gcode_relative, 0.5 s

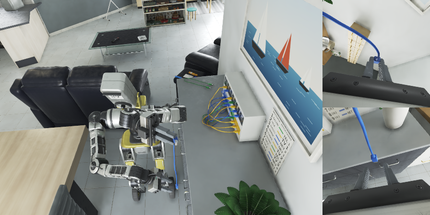R 456 205 1094, 2 71 -70, 100 -6 -3, 40. L 545 244 1588, 62 78 9, -26 10 96, 15. Base. Camera 973 249 2114, -74 -5 -67, 3 99 -10

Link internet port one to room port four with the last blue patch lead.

T1 G91 G1 X0.5 Y26.5 Z1.0 A-0.1 B0.0 C-0.5 S39.7
T2 G91 G1 X0.0 Y0.0 Z0.0 A0.0 B0.0 C0.0 S0.0
